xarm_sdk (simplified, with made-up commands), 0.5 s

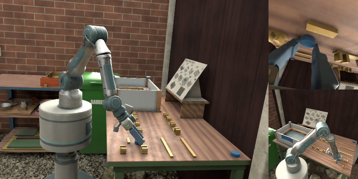R 509 -307 782, 64 11 -77, -16 99 0, 42. Base. Camera 482 -1430 1312, -2 97 -23, 100 4 7
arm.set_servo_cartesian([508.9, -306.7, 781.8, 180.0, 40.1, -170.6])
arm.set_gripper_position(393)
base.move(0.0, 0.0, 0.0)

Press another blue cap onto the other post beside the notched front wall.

arm.set_servo_cartesian([508.5, -303.4, 796.2, 180.1, 40.1, -170.5])
arm.set_gripper_position(303)
base.move(0.0, 0.1, 0.0)
